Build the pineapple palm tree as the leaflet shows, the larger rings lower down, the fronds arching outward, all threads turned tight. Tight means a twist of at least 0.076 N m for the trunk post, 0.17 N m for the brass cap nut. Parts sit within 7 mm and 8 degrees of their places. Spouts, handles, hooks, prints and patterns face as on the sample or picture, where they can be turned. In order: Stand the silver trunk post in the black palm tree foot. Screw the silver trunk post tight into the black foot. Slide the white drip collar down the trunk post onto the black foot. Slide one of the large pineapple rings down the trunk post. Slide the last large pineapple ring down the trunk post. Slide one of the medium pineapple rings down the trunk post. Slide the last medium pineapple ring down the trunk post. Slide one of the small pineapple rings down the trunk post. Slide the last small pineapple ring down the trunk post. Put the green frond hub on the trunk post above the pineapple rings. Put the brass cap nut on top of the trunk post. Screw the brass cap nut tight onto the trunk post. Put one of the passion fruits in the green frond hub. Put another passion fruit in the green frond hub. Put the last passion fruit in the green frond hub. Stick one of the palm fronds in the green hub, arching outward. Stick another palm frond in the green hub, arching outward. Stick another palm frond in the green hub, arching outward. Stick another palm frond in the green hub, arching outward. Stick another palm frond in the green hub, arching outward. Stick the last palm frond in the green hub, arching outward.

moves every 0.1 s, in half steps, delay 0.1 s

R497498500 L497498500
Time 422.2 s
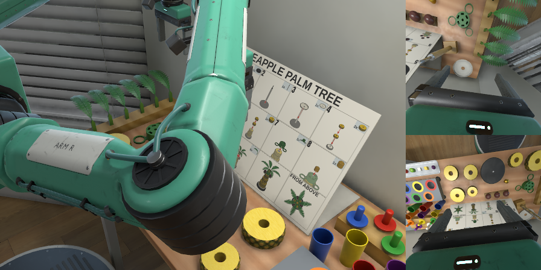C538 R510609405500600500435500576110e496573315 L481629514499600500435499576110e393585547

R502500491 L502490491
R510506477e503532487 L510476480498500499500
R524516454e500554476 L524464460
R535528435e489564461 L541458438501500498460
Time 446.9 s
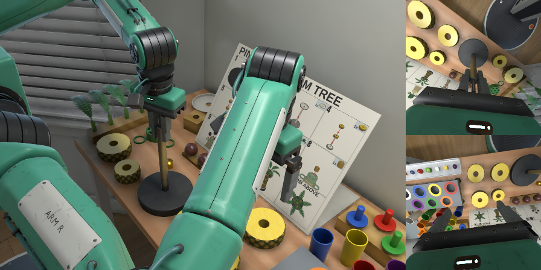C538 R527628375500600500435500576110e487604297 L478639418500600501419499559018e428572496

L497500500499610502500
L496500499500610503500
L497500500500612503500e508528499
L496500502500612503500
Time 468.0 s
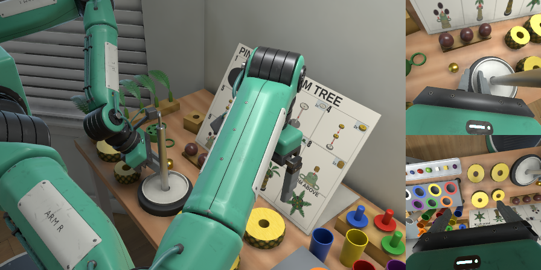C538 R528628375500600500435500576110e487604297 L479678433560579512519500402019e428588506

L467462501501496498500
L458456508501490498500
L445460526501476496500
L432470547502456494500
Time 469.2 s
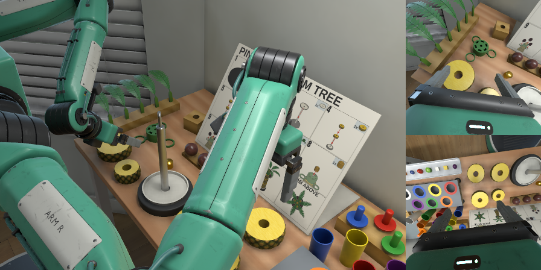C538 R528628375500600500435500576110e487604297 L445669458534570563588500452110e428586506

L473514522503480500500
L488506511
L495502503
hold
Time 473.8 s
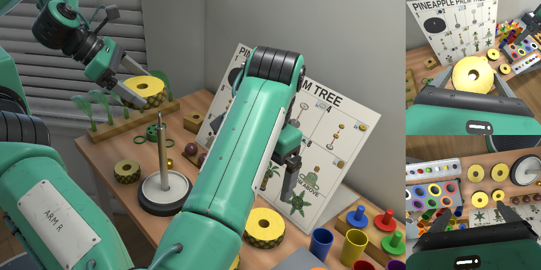C538 R527628375500600499435501576110e487604297 L473614426573569501501500400098e411556515

L526496467500508497500
L510496482500504497500
hold
hold
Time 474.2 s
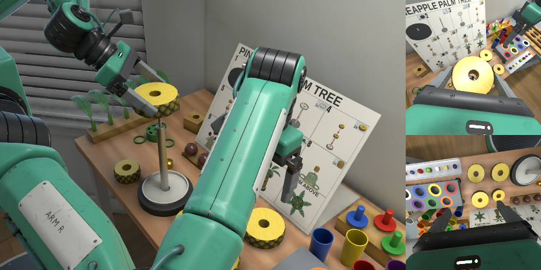C538 R528628375500600500435500576110e487604297 L479614419573569495493501400098e415558510

hold
L503514497
L507532495
L505548497
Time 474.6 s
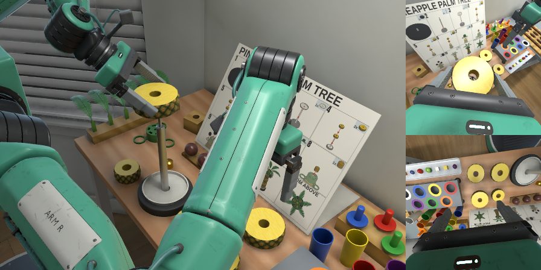C538 R527628375500600500435501576110e487604297 L479615419573568495493500400098e415559510

L500556500
L496556502
L494554500
L496568499
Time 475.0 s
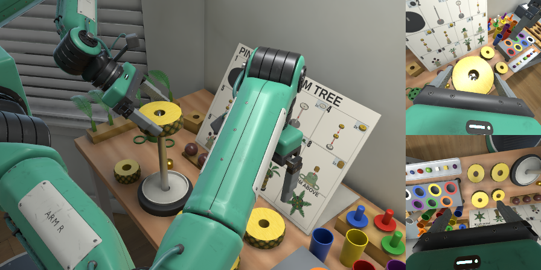C538 R528628375500600500435500576110e487604297 L481627418573568495493500400098e419565509

L496586499
L496596502
L496600502
L497602500
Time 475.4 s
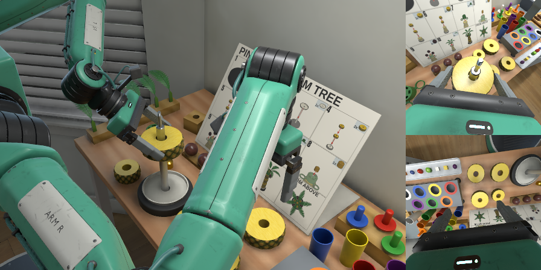C538 R528628375500600500435500576110e487604297 L481645418573568495493501400098e424575507

L496600499
L494586500
L496570502
L496548502
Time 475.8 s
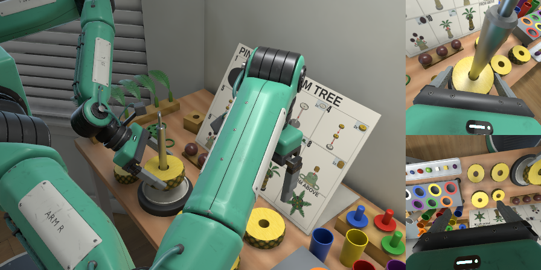C538 R528628375500600500435500576110e487604297 L481667418573568495493500400098e429589505

L496530499e503538505
L497512500
hold
hold
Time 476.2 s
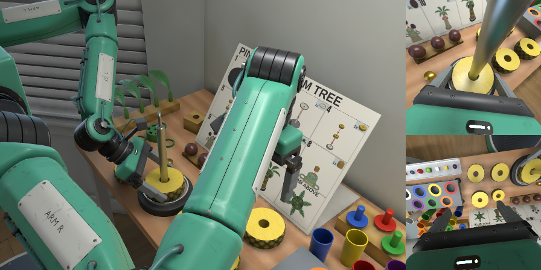C538 R528628375500600500435500576110e487604297 L481675418573568495493500400098e430597504

hold
L497498500500500500512
hold
hold
hold
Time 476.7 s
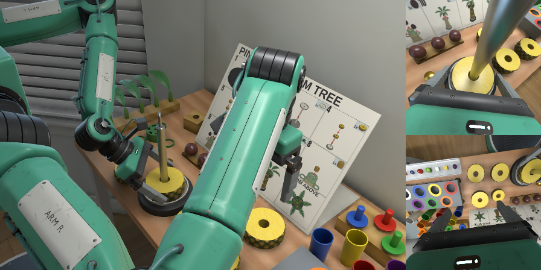C538 R528628375500600500435500576110e487604297 L481675418573568495493501400110e430596504

R499506502499510502500 L489492501
R501522508495526506500 L477478501
R502536513492542512500 L463466505
R501540514491554516500 L450456509
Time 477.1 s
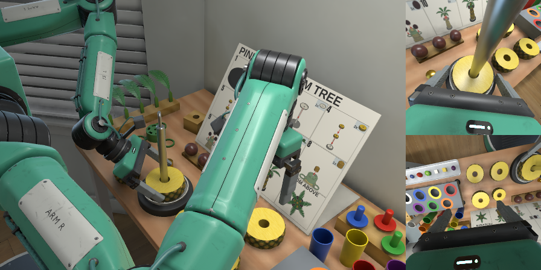C538 R528631375498600498442500581110e488603298 L479673418573568495493501400110e430595505

R501540514494560519500 L445456523500500503500
R499538513496562520500 L445462548501500508500
R498536514497562521500 L446464567499500513500
R500534516498562520500 L449464580501500514500
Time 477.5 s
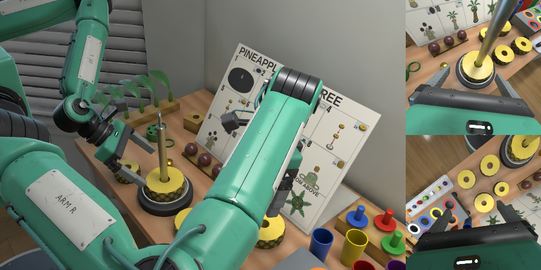C538 R529640378482598497482500598110e491600301 L468664424571570495493501400110e425588512

R500532516501562520500 L450462584501500517500
R500530516504562520500 L450460584501500520500
R500528516507562519500 L453460587503500521500
R501528517511562518500 L455460588501500523500
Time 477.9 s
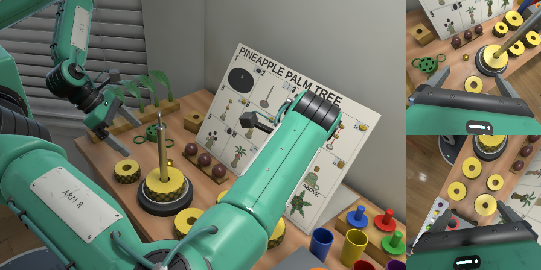C538 R529648382468594509529500596110e491600301 L457656442562579496493500400110e410576529

R504530517512562516500 L456464589501500523500
R505530518512562516500 L456468592501500520500e393470561
R507530519515562513500 L456476592503500518500
R507530519516562512500 L456486589502500515500
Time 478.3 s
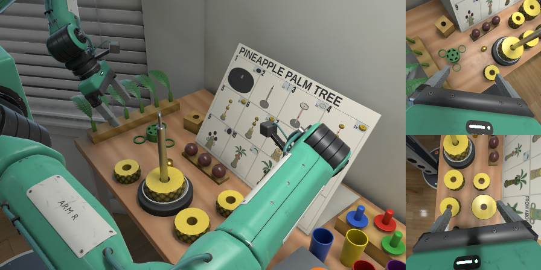C538 R530655386466588533570500572110e487605297 L448649462548587497493500400110e387566544

R508530518518562510500 L464496575501500511500
R510532516520562507500e458522469 L472504553501498508500
R512538516522564506500 L482506532
R515542516521562503500 L494502513502500501500
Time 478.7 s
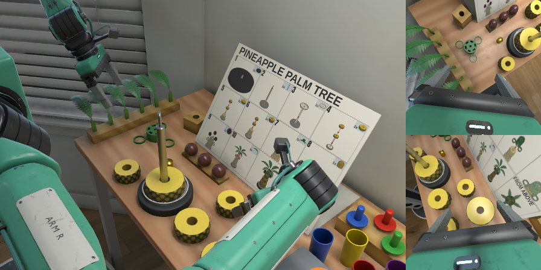C538 R533662390481580558595500532110e479612291 L440648478540592497493500400110e369566553

R514540515520556502500
R512536511517546499500
R506526505510532498500
R500510503504514498500
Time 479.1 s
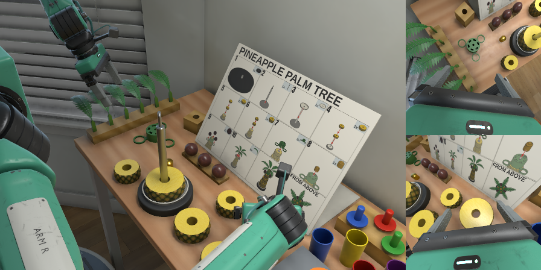C538 R536671393507570571600500490110e471615286 L440648480539592497493500400110e367567554

hold
hold
hold
R497508500e509486502
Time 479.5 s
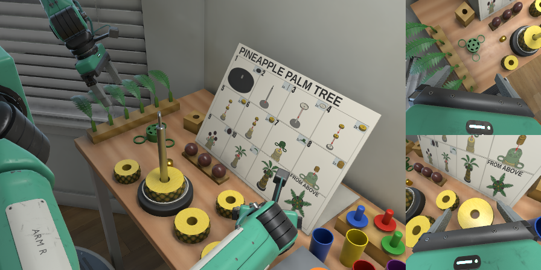C538 R536673393512568572599500484110e470615285 L440648480539592497493500400110e368567554

R497520500e513484506
R497530500e516486509
R498532499e519484511
R497530497e516486509
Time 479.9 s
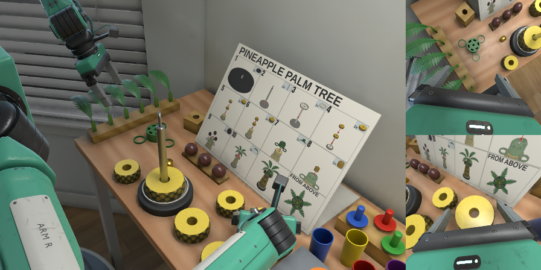C538 R536678393511568572599500484110e472612286 L440648480539592498493500400110e368566553

R498520499e513486506
R497510500e509494505
hold
hold
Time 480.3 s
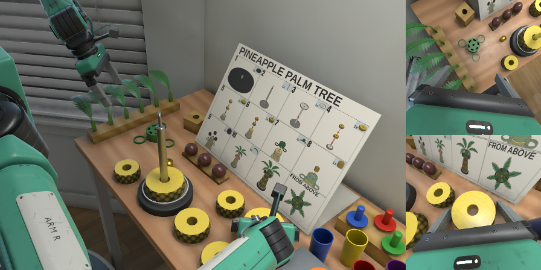C538 R536682393511568572599500484110e474610287 L440648480539592497493500400110e368567553

R497496500500500500497
hold
R497498500500500500497
hold
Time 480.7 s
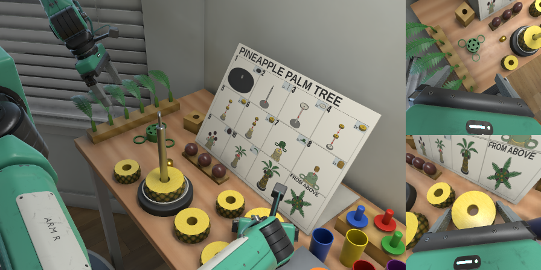C538 R536682393511568572599500484104e474610287 L440648480539592497493500400110e367567553

R497498500500500500497
hold
R497496500500500500497
hold
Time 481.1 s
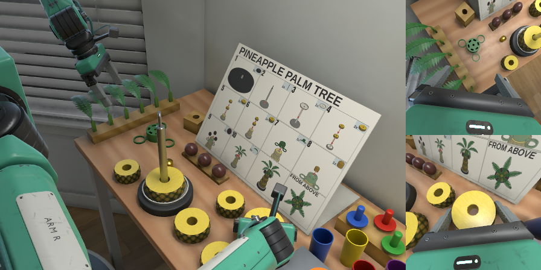C538 R536682393511568572599500484100e474610287 L440648480539592497493500400110e367567553

R497494500
R496478502500500500497
R493456502500498500500
R482428508500490500500
R470408513501484498500
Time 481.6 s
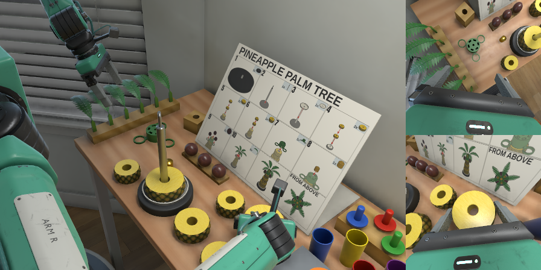C538 R536678393511568572599501485098e473610286 L440648480539592497493500400110e367567553

R460398518501478498500
R455398521500474500500e497506497
R450400523500472500500e506510505
R446404525500470500500
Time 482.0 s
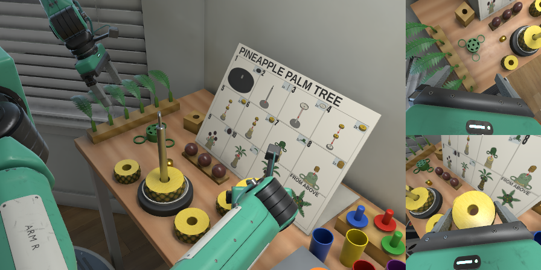C538 R528658397500568573600500500098e470611284 L440648480539592497493500400110e367567553

R442404526501468498500
R435410528500466500500
R431412530502464501500
R428414533502464501500
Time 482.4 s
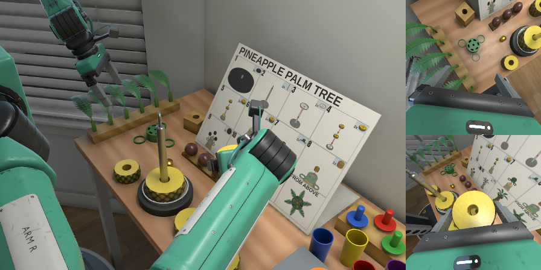C538 R516639402483569570597500523098e473610287 L440648480539592498493500400110e368567554

R426418533500466500500
R422424535501466498500
R416432538502468501500
R413442541502472501500
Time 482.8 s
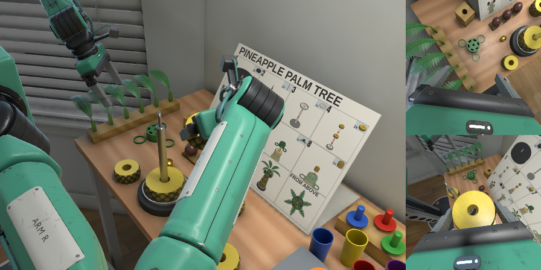C538 R501622409466569564588500548098e481607292 L440648480539592498493500400110e368566553

R415460540502476501500
R420478536500480500500
R437494530500486500500
R456502520502492501500
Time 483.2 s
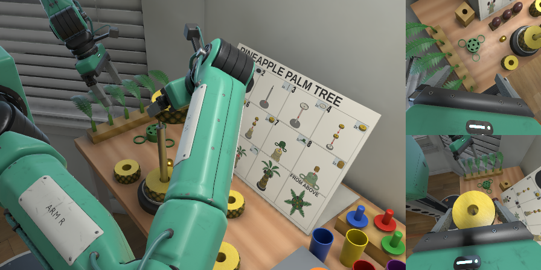C538 R483614417454569556578500563098e489602299 L440648480539592497493500400110e368566553

R476502509
hold
hold
hold
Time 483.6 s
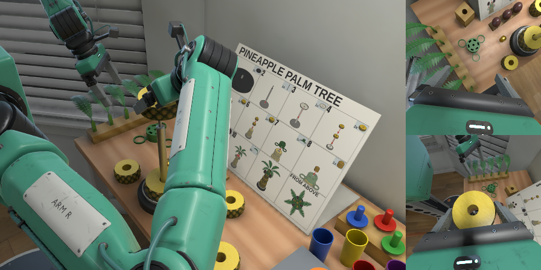C538 R477615420452568555575500566098e491601300 L440648480539592498493500400110e368566553

R490510505
R485526508
R489542506
R494550500
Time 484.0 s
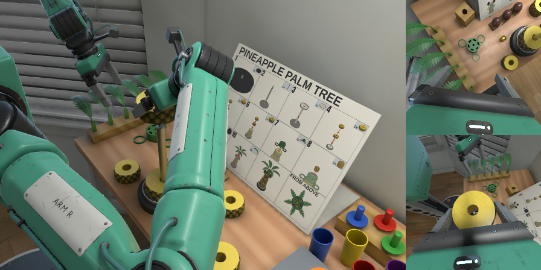C538 R476619421452568555575501566098e491601300 L440648480539592497493500400110e368566553

R496550499
R497546500
R497554500
R497568500
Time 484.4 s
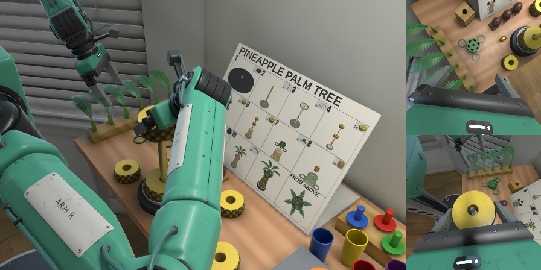C538 R476631421452568555575500566098e489603299 L440648480539592498493500400110e368566553

R498582499
R498590499
R498592499
R497588500
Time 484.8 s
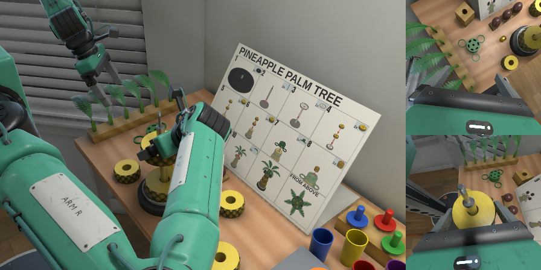C538 R476650421452568555575500566098e489604298 L440648480539592498493500400110e368566553

R497574500
R498558499
R498538499
R498524499
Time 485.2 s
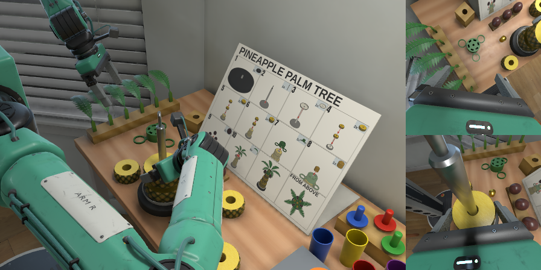C538 R476665421451568555575501566098e491606300 L440648480539592497493500400110e368566553

R497510500
R497500500
hold
hold
R497498500500500500512
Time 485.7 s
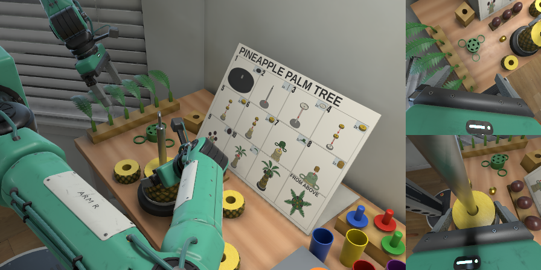C538 R476668421452568555575500566098e491606301 L440648480539592497493500400110e368566553

hold
hold
hold
R502492494
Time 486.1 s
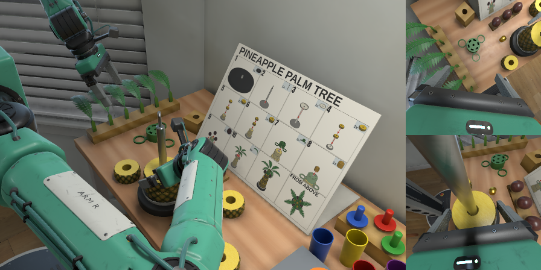C538 R476668421451568555575500566110e491606301 L440648480539592497493500400110e368566553

R512478484
R522466469500498500500
R531456458501494498500
R532466454500484500500
